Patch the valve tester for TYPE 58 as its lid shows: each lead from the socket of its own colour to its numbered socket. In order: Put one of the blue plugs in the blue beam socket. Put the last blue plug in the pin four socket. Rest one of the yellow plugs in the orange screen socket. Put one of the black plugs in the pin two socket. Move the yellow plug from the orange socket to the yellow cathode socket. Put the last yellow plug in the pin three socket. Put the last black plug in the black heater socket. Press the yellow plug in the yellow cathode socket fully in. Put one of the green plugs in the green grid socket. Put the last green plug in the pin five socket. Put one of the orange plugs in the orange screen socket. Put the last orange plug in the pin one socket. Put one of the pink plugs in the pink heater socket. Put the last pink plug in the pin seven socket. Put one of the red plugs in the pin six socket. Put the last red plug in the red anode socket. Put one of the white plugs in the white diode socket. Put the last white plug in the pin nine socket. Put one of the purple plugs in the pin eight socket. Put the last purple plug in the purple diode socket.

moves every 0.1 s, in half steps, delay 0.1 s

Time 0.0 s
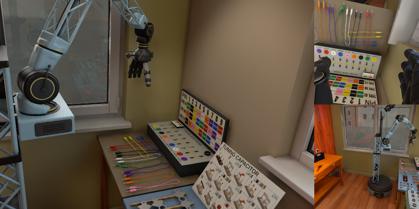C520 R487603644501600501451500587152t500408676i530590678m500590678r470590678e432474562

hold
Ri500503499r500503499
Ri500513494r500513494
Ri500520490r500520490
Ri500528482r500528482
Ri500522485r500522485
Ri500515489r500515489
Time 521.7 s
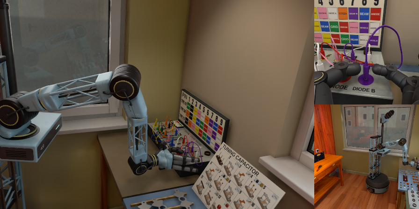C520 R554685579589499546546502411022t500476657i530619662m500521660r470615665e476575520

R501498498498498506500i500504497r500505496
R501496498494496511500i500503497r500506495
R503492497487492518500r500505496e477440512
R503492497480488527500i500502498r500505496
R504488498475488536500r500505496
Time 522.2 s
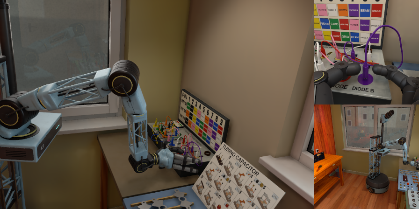C520 R554684579587508549549501413022t500476658i530624658m500522660r470620661e473569521

R503490497471492541500r500504496
R501492498469496544500
R501496498467502546500e444414558
R503498497469508544500
R502498501470514543500
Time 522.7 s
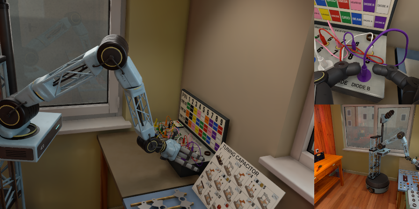C520 R555684579572552545553499415022t500476658i530625657m500522660r470624657e458542532

R501500498471522544500
R502498501473526542500
R500498503475530542500
R502500501480534543500
R502500501483538543500
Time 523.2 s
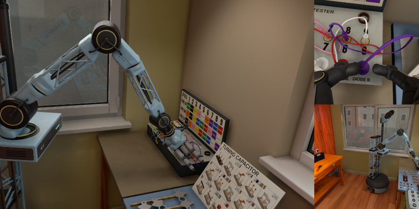C520 R555684578553583517535497406022t500476658i530625657m500522660r470624657e451535549

R502502504484542541500e508526569
R502506507487544541500
R503510503492548540500
R503512505495546537500
R503512505496544533500t500499500
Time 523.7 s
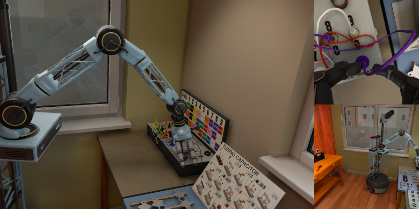C520 R554685578524597495502495400021t500477658i530625657m500522660r470625657e454541559

R503512505498534524500
R503510503500522516500t500501500
R500506500501512508500t500505500m500496501
hold
Rt500505500m500495500
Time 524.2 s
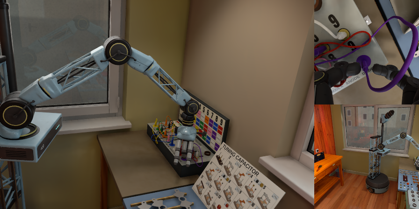C520 R554687579502600491477492403018t500478658i530625657m500520660r470625657e461552563

Rt500499500m500495500
Rm500495500
Rm500495500
Rm500495500
Rm500495500
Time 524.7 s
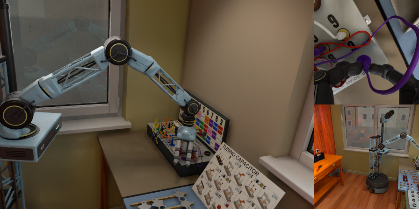C520 R554687579502600491477492403012t500479658i530625657m500514660r470625657e461552563

Rt500503499m500497498
Rt500508496i500495504m500491494r500495504
Rt500513493i500493506m500485489r500493506
Rt500514493i500493506m500482488r500492506
Ri500492506m500481488r500492506
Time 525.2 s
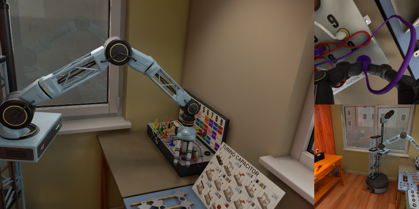C520 R554688579502600491477492403007t500480657i530620661m500511659r470620661e461552563

Ri500492506m500481489r500492506
Rt500513493i500492506r500492505
Ri500492505r500492505
Ri500492505r500492505
R498500499498500499500i500492505r500492505
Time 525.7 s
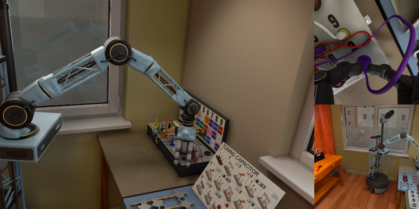C520 R554688579502600491477492403006t500481658i530608669m500510659r470608669e461552563

R498502499497500495500i500492505r500492504
R498510499i500493504r500492504
R498518496500500497500i500496502r500493504
R497526497
R494528498
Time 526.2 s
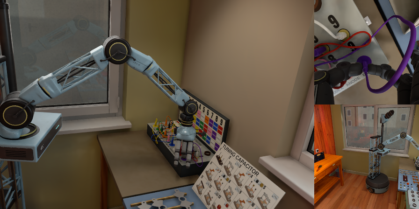C520 R554688579505599490476492403006t500481657i530599675m500510659r470598675e460551564

R496526499i500498500r500498501
R500522500
Ri500497501
R499520494
hold
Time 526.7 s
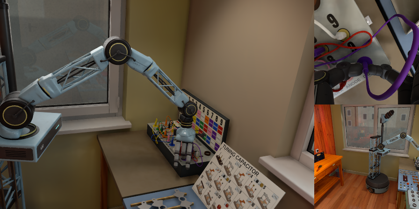C520 R554690579506599491476492403006t500481656i530595676m500511658r470595677e461552564

hold
R499510494t500512495i500501500m500482491r500502499
R499502494t500508497i500511494m500490495r500512494
R498494496t500501500i500523486m500503500r500524486
R497484497t500493502i500522486m500513502r500522486
R487472500t500489501i500516489m500518501r500519486
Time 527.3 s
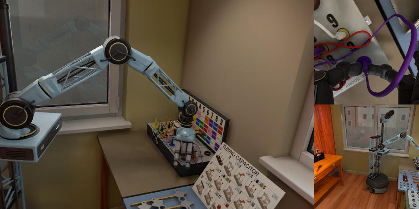C520 R554689579505599490476492403012t500479658i530614665m500514659r470615665e460551564

R476460504t500488501i500511491m500516502
R463458511t500492500m500508501r500508493
R453458513t500497500m500502500
R449450512r500501499
R451442512t500501500r500501499
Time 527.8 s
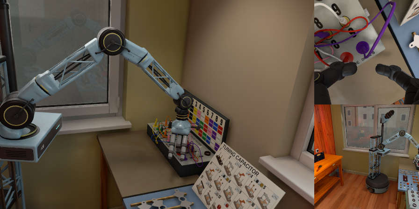C520 R545679580505599490476492403036t500469658i530624657m500528660r470624658e453542565

R464448509
R475462505
R487480503t500501500
hold
hold
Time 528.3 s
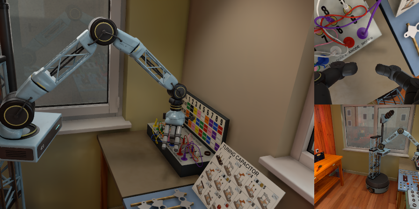C520 R538669582505599490476492403034t500470658i530625657m500528660r470623658e444532565

hold
R496496502501496496500t500498500m500502500
R492492504504492493500t500494500m500505500
R482486509507488485500t500491504m500509504
R475482511509482476500t500489509m500511509
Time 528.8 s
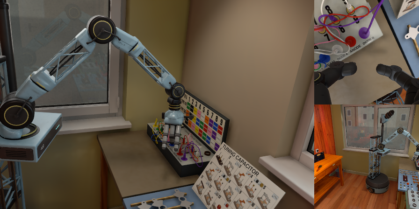C520 R536668583511599493481495402043t500466658i530625657m500532661r470623658e441528563

R466476516511476468500t500492508
R459470521514472462500
R458470522512470458500t500497503
R459468521510470456500t500497502
R459470521507472457500t500498500
